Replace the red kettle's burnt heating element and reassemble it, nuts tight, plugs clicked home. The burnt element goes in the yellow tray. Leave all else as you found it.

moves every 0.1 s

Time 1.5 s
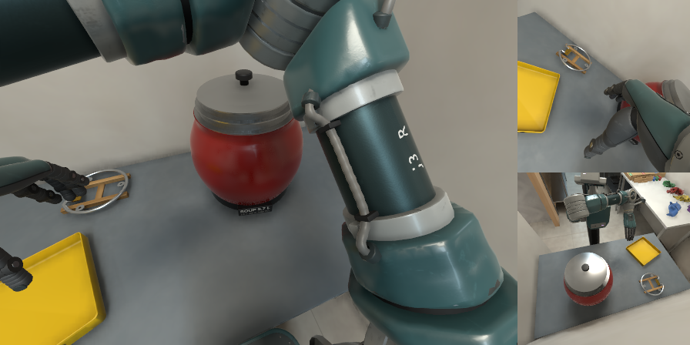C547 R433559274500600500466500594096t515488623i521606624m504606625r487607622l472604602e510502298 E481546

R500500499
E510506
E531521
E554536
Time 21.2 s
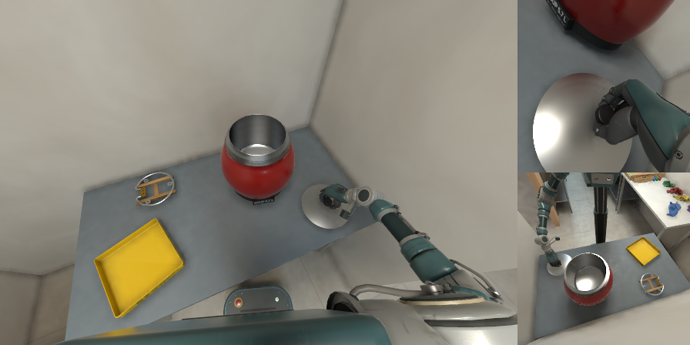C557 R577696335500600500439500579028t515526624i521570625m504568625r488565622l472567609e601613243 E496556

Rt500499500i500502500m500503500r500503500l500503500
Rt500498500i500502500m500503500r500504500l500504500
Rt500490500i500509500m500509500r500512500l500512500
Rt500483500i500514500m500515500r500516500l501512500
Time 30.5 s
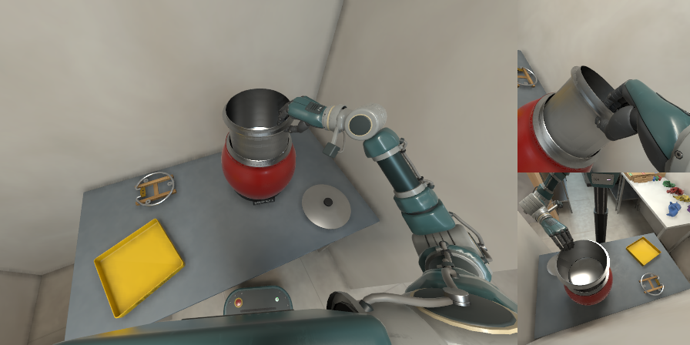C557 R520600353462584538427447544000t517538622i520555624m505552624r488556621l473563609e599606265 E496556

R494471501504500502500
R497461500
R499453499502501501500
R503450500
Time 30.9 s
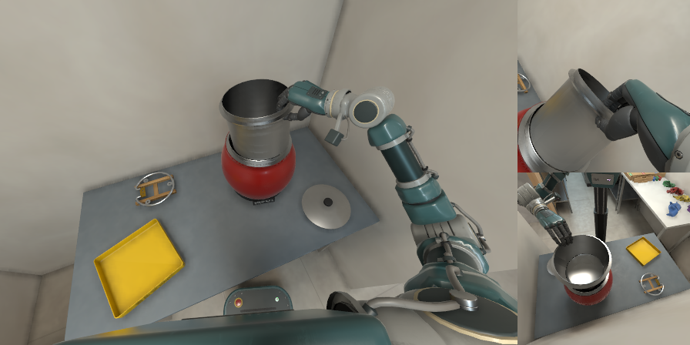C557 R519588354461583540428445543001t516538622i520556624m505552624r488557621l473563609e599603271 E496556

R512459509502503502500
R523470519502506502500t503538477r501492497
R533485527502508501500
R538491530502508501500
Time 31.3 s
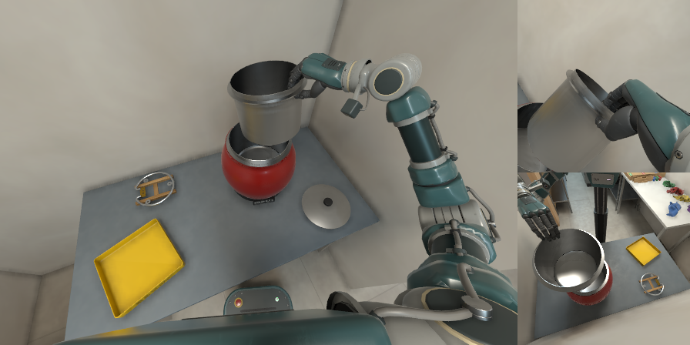C557 R528576362464583543431445548001t516538622i520555624m505552624r488557622l473563609e600596276 E496556

R539496530502508502500
R538497530502509501500
R538497530502509501500i499475487m500492496r500492496
R538496530502509501500
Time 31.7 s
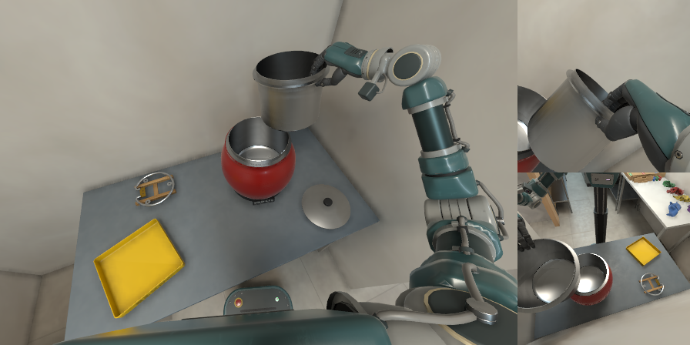C557 R544576375469583546437446556001t516538622i520556624m505552624r488557622l473563609e601593278 E496556

R538496530502509501500
R538497530502509501500
R537499529502509501500
R534502526503508501500
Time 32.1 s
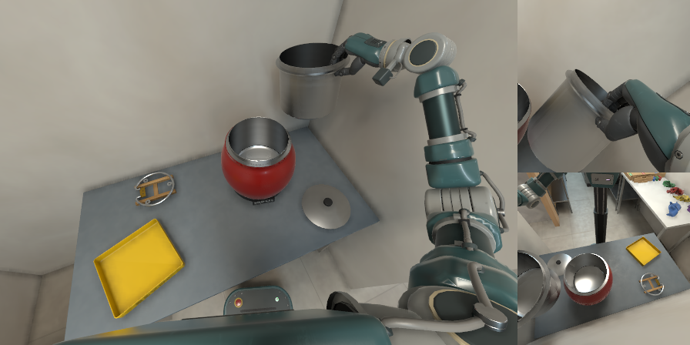C557 R560576388475583550445446563001t516538622i521555624m504552624r487557622l473563609e600590281 E496556

R524512518503506501500i498476488m500493496r501491496
R514522510
R504530503
R500532499502501500500
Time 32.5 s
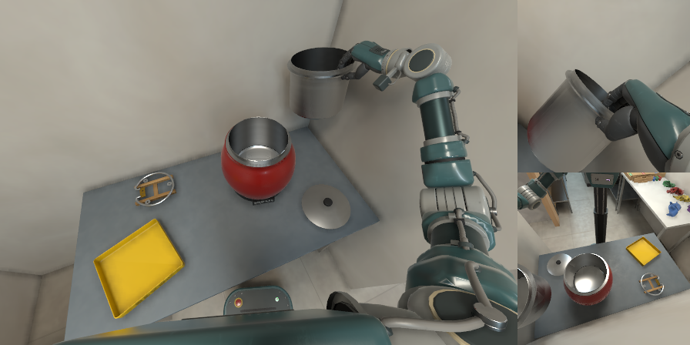C557 R568585395477583551448445565001t516538622i521555624m503552624r488557622l473563609e598592281 E496556

R498533498
R498532497503500501500
R498532498
R499532498t502538477m501494496
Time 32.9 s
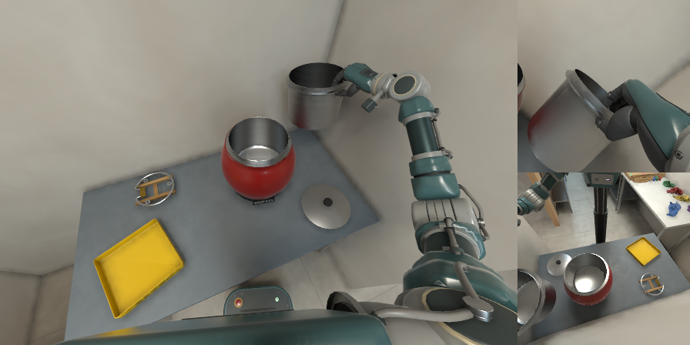C557 R568600395477582552448444565001t516538622i521555624m503552624r488557622l473563609e597599277 E496556

R499532498
R498532498
R498533497
R499532498
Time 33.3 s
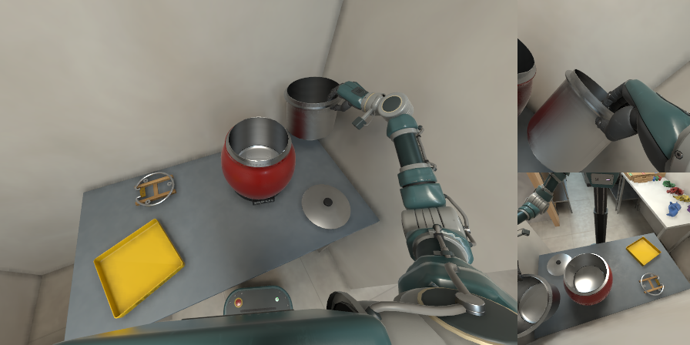C557 R568614395477582552448444565001t516538622i521555624m503552624r488557622l473563609e594604275 E496556

R499532498t502538478m501494497r501490495
R499532498
R498532497
R498532497
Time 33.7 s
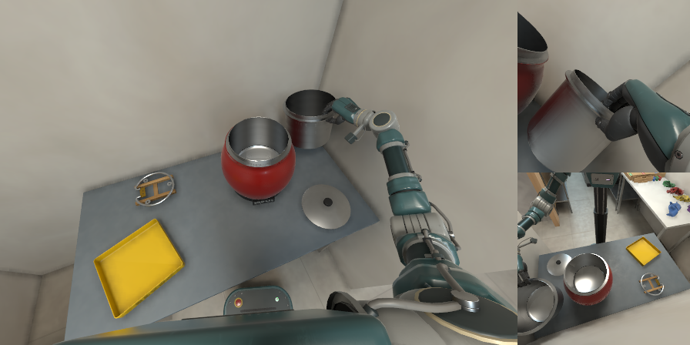C557 R568629395477582552449444565001t516538622i521555624m504552624r487557622l473563609e589609274 E496556

R498532498
R499532498
R499531498
R498530498
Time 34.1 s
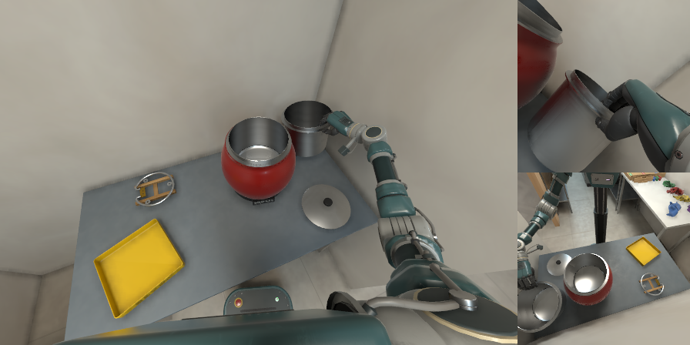C557 R568644395477582552449444565001t516538622i521555624m504552624r487557622l473563609e584613274 E496556

R498525498
R499517498
R499507497
R499500497
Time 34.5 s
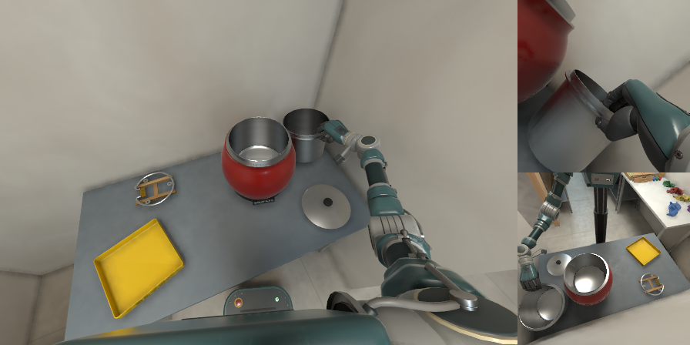C557 R568653395477582552449444565001t516538622i521555624m504552624r487557622l473563609e580615275 E496556

hold
Rt502538479i498477489r502489494
hold
hold
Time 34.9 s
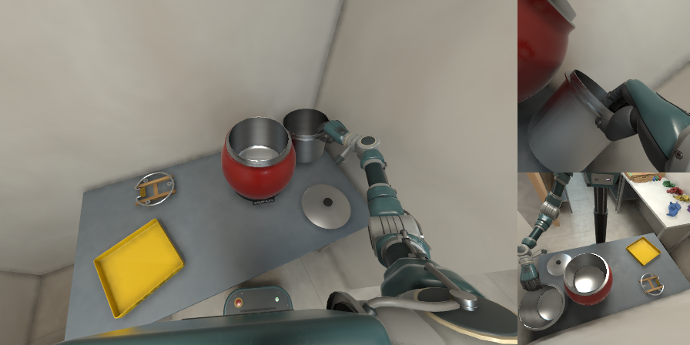C557 R568653395478582552449445565001t516538622i521555624m504552624r489557621l473563609e580615275 E496556

R499495498
R499494498
hold
hold
hold
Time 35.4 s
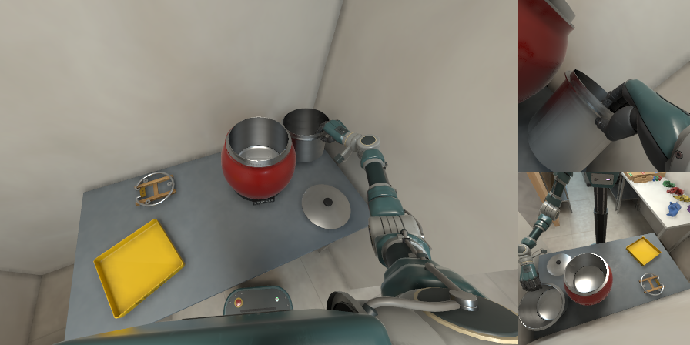C557 R568652395478582552449445565001t516538622i521555624m504552624r489557621l473563609e580615275 E496556

R500501498505500503500
R501507498507500505500
R502511497508500506500
R501512497508500506500
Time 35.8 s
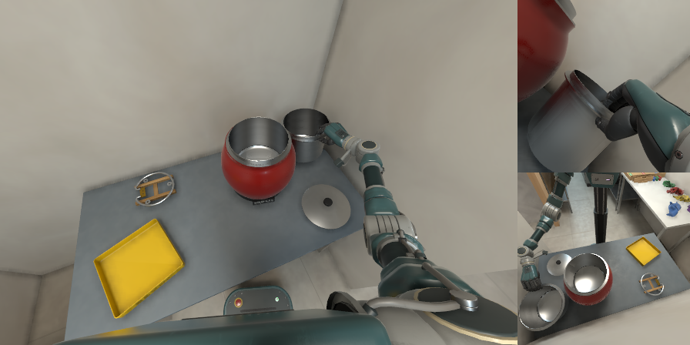C557 R568655395475579556451440563001t516538622i521555624m504552624r489557621l473563609e577616276 E496556

R501511498507500505500
R500511498506500504500
R500509497
R499508497
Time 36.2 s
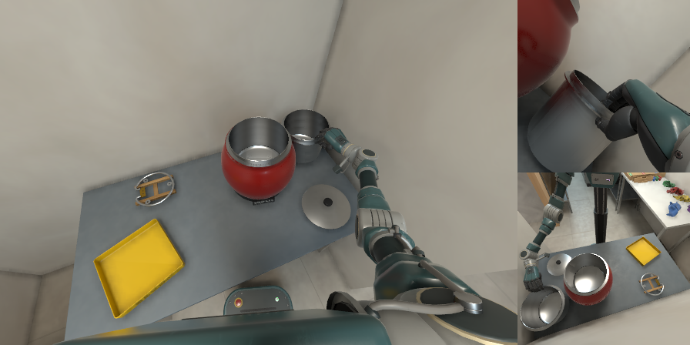C557 R569661395470574561454433559001t516538622i521555624m504552624r489557621l473563609e573616280 E496556

R498504497
hold
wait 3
Rt501537479m501495497r500489494l501497499
R499497496
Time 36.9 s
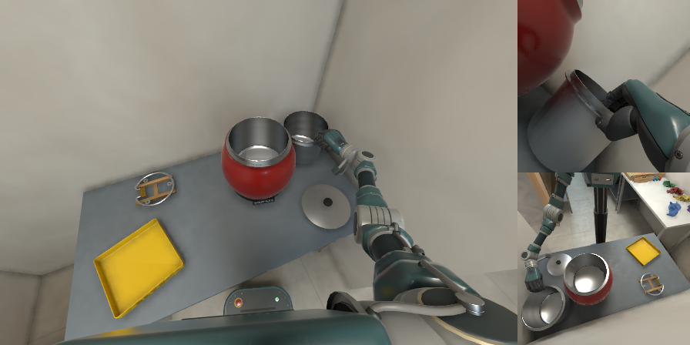C557 R569663395470574561454433559001t516538622i521555624m504552624r488557621l473563609e572615281 E496556

hold
R499497496
Rm500495498l500499500
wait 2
R498499497
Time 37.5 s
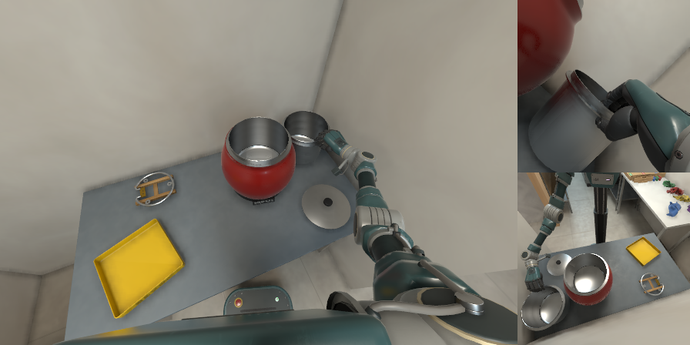C557 R569663395470573561454433559001t516538622i521555624m504552625r487556621l473563609e572615281 E496556

R498501497
hold
hold
R498502497499500500500t500529486i498482492m500496498r501492496
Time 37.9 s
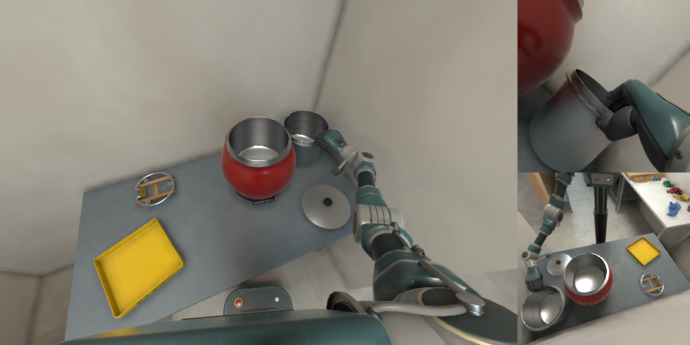C557 R569664395470573561455433558001t516538622i521555624m504552625r487556621l473563609e572615282 E496556

Rt500510497i499494498m500499500r500497499l500499500
Rt501499500i501500500m500501500r500501500l500501500
Rt501498500i502500500m500501500r500502500
Rt500498500i501500500m500502500r500502500l501502500
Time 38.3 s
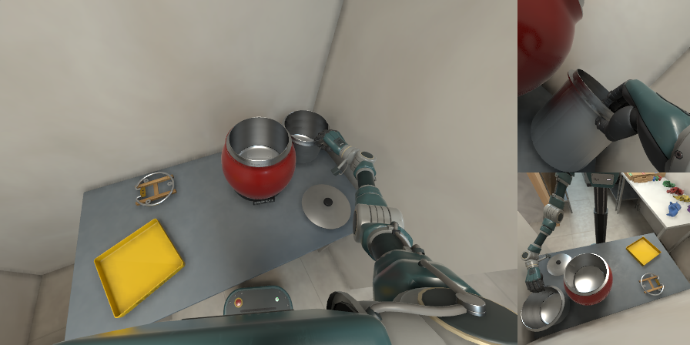C557 R569664396470574561455433559004t516537622i520559625m504553625r487558621l472564609e572615282 E496556

Rt500497500i501500499m500502499r500502500l500503500
Rt500493500i501503499m500507499r500505500l500506500
Rt499486502i501510499m500515500r501507499l500508500
Rt499483502i500518500m500519501r501516500l498518500
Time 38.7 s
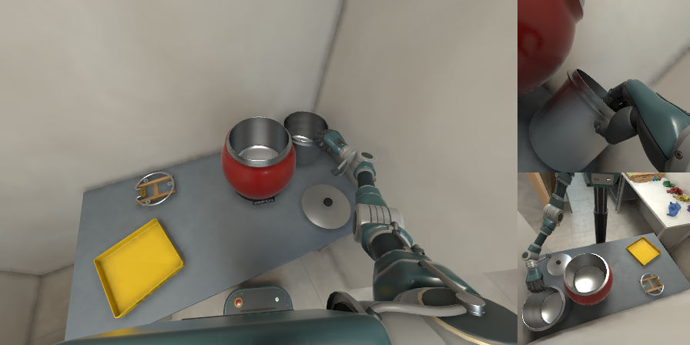C557 R569665395470574561455433559019t516529623i522564625m504562625r487564621l472571609e572615282 E496556

Rt500481502i500521500m500518501r500516500l500519500
Ri499513500m500514500r500514500
Rt500493500i499505500r500508500l501503500
Rr500504500l501497500
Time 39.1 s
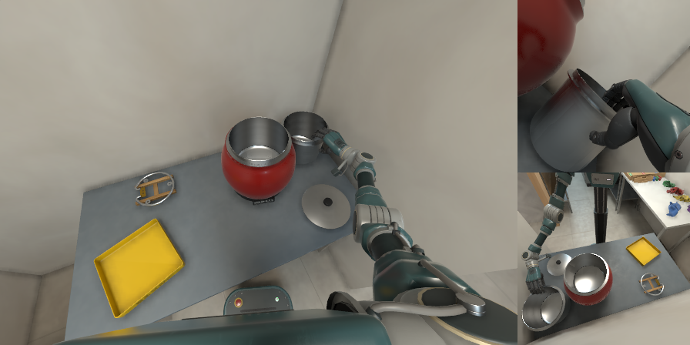C557 R569665395470574561455433559056t515511624i521584625m504582625r488582621l472589609e572615282 E496556

Rl500496500
R499497498l500498500
R500489498
R500480497
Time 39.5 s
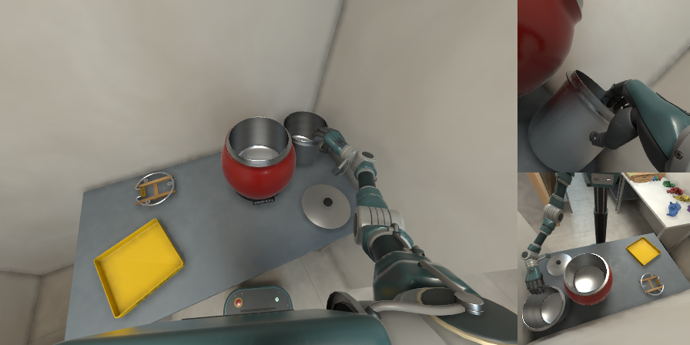C557 R569662395470574561455433559057t515511624i521583625m504583625r488583621l472585609e572615281 E496556

R500472497
R499468496500499499500t500503500i500497500m500497500r500497500l500496500e514501487
R495465494499497499500t500506500m500499500r500496500l500495500e518498487
R490463490497495498500t501522497i500489499m500494499
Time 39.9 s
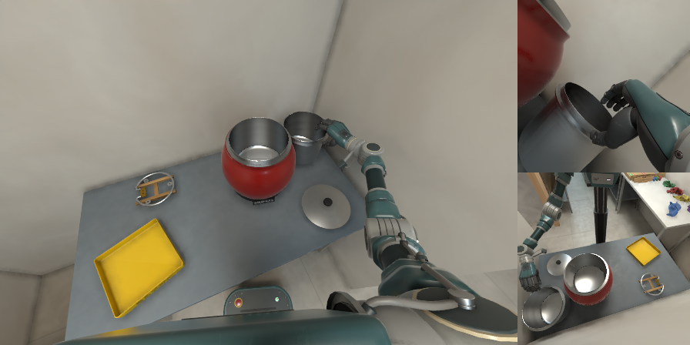C557 R568650393469575559452434559051t515515624i521580625m504581625r488580621l472581609e578617275 E496556

R482460485495492497500t500501500i500499500m500499500l500499500
R476455481494489497500t501516497i500490499m500493499
R472454478493487496500t500491501i500502501m500500501
R471455477492486496500
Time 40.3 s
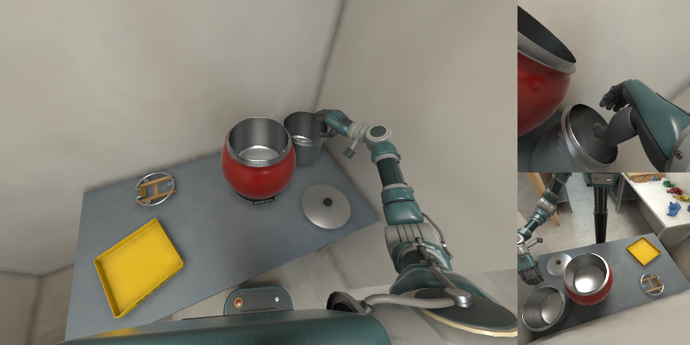C557 R559632386466581547440443556038t516523623i521575625m504577625r488579621l472581609e588614270 E496556

R468460475491484494500
R463467472490482493500i500502500m500501500
R459478469490481491500
R456487467490480490500
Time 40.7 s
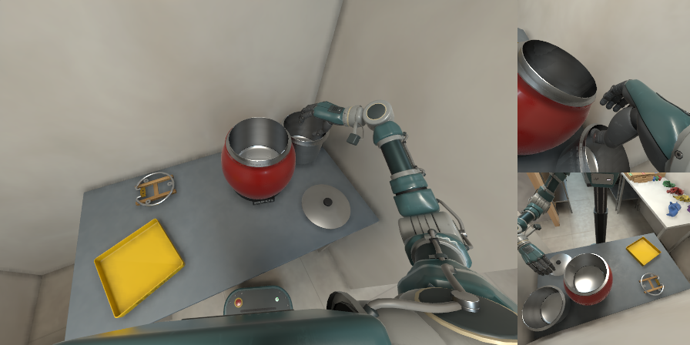C557 R544621373466590527422457545048t515516624i521578625m504578626r488579621l472581609e594606273 E496556

R457493467491480490500
R459496469491481491500
R466499475493484492500
R476500482495489494500
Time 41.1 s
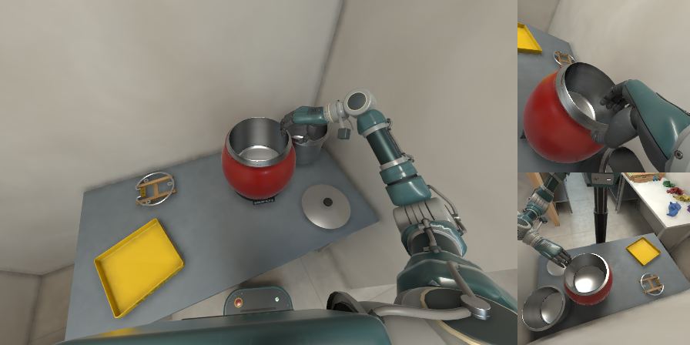C557 R529621362474596509408473528048t515515624i521578625m504578625r488579621l472581609e592603279 E496556

R487499490497494497500
hold
hold
hold
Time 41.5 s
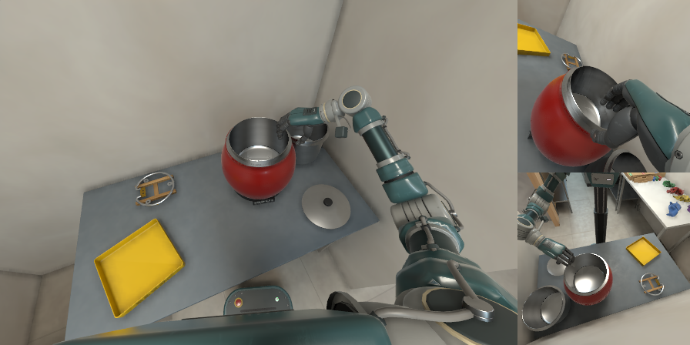C557 R527621360475597506407475525048t515515624i521578625m504578625r488579621l472581609e591602281 E496556

hold
hold
R499501500
hold
hold
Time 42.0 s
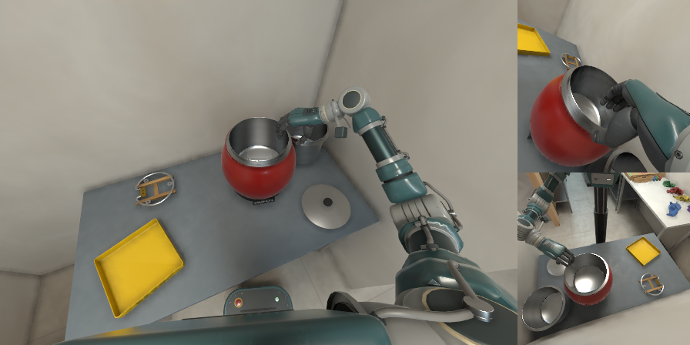C557 R527621360475597506407474525048t515515624i521578625m504578625r488579621l472581609e591603281 E496556

R498499499
hold
R499500499t500502500i500498500m500498500r500498500l500498500
R501506499t500505500e502499498
R502514499t500502500
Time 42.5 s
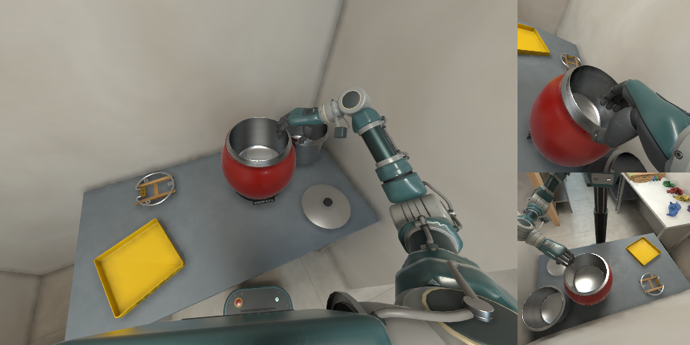C557 R528622360475597507407474525045t515517624i521577625m504577625r488578621l472579609e591603281 E496556

R503521499r500499500
R502523500
R501521500
R500516499
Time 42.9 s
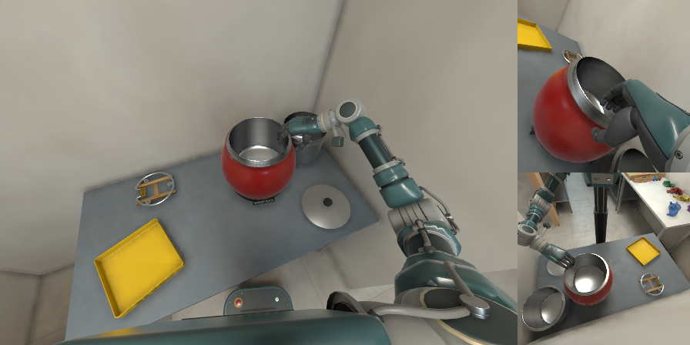C557 R529631361475597506407474525044t515518624i521576625m504576625r488577621l472579609e590605279 E496556

R500509498
R499503498
hold
Rt500501500i500498500m500497500r500498500l500497500
Rt500504500i500495500m500495500r500495500l500494500
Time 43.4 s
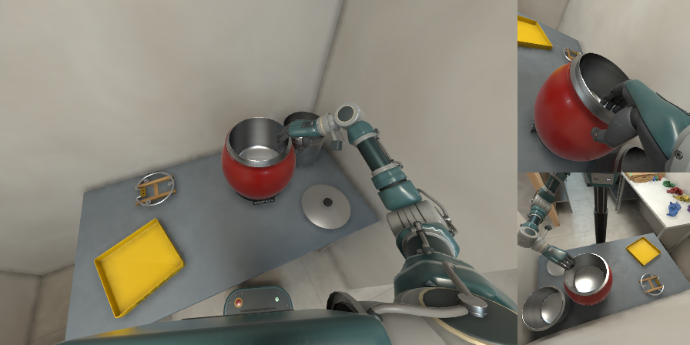C557 R529633361475597506407474525043t515518624i521576625m504576625r488577621l472578609e590606278 E496556

R499499499m500495500
Rt500504500i500495500m500495500r500495500l500494500
Rt500504500i500495500m500495500r500495500l500495500
Ri500495500m500495500r500495500l500495500
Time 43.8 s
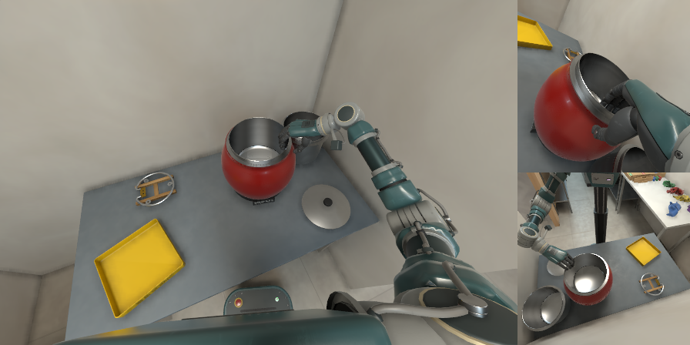C557 R529633361475597506407474525032t515523624i521569625m504569625r488570621l472571609e590606279 E496556

Rt500504500i500495500m500495500r500495500l500498500
Rt500504500i500495500m500495500r500495500l501500500
Rt499504500i500495500m500495500r500495500
Rt499504500i500495500m500494500r500495500
